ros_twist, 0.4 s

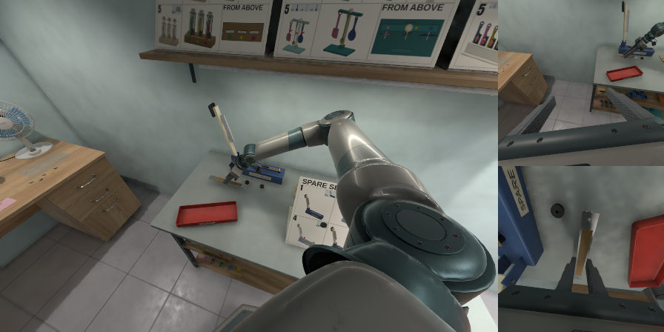R 683 -310 58, 44 30 -84, -56 83 0, 25. L 535 385 343, 57 -52 -64, -62 -78 9, 128. Base. Head -36 43. Camera 122 -48 731, 59 -43 -68, -59 -81 0

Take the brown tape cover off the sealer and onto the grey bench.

right_twist: {linear: {x: 0.000, y: 0.000, z: -0.062}, angular: {x: 0.00, y: 0.00, z: 0.00}}
right_gripper: {position: 0.015}
left_twist: {linear: {x: 0.000, y: 0.000, z: 0.000}, angular: {x: 0.00, y: 0.00, z: 0.00}}
left_gripper: {position: 0.128}
cmd_vel: {linear: {x: 0.000, y: 0.000}, angular: {z: 0.000}}
head: {pan: 0.00, tilt: 0.00}
